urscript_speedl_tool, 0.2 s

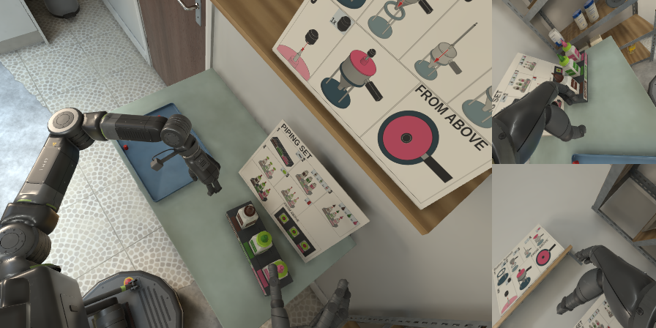R 170 514 44, 21 -11 97, 94 -26 -23, 96, tips 15 -12 123, 21 106 124, 4 106 125, -13 107 122, -28 104 102. L -24 891 357, 1 100 0, -80 1 59, 52, tips 15 -13 124, 24 -80 126, 6 -80 126, -10 -40 66, -21 -39 60. Base. Camera 1067, 11 89 44, 99 -13 0

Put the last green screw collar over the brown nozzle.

speedl(in_tool([0.000, -0.001, 0.001, 0.00, 0.00, 0.00]), a=5) # right
rq_move(0) # right
set_thumb([0.000, 0.000, 0.000]) # right
set_index([0.000, 0.000, 0.000]) # right
set_middle([0.000, 0.000, 0.000]) # right
set_ring([0.000, 0.000, 0.000]) # right
set_little([0.000, 0.000, 0.000]) # right
speedl(in_tool([-0.015, 0.236, 0.055, -0.01, -0.02, -0.27]), a=5) # left
rq_move(116) # left
set_thumb([0.000, 0.000, 0.000]) # left
set_index([0.000, 0.000, 0.000]) # left
set_middle([0.000, 0.000, 0.000]) # left
set_ring([0.000, 0.000, 0.000]) # left
set_little([0.000, 0.000, 0.000]) # left
set_base([0.000, 0.000, 0.00])
